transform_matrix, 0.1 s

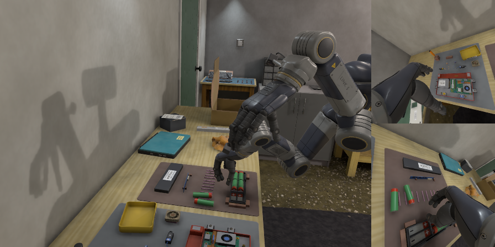R 479 -321 57, 0 0 -100, 29 -96 0, 22, tips 15 28 125, 24 65 125, 7 66 126, -10 40 66, -21 39 59. L 568 -34 327, 0 0 -100, -100 0 0, 96, tips 15 12 123, 21 -106 124, 4 -106 125, -13 -107 122, -28 -104 102. Base. Camera 939 497 572, -34 -89 -32, -94 35 2
right matrix: 0.958 0.287 0.002 0.479 0.287 -0.958 0.004 -0.321 0.004 -0.004 -1.000 0.057; gripper: 0.022; thumb: 0.015 0.028 0.125; index: 0.024 0.065 0.125; middle: 0.007 0.066 0.126; ring: -0.010 0.040 0.066; little: -0.021 0.039 0.059
left matrix: 0.000 -1.000 -0.002 0.568 -1.000 0.000 0.003 -0.034 -0.003 0.002 -1.000 0.327; gripper: 0.096; thumb: 0.015 0.012 0.123; index: 0.021 -0.106 0.124; middle: 0.004 -0.106 0.125; ring: -0.013 -0.107 0.122; little: -0.028 -0.104 0.102
base: 0.000 0.000 0.000

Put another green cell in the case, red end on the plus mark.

right matrix: 0.990 0.142 0.002 0.496 0.142 -0.990 0.005 -0.322 0.003 -0.005 -1.000 0.057; thumb: 0.015 0.027 0.125; middle: 0.007 0.066 0.125; ring: -0.010 0.041 0.066
left matrix: 0.000 -1.000 -0.001 0.568 -1.000 0.000 0.001 -0.034 -0.001 0.001 -1.000 0.327
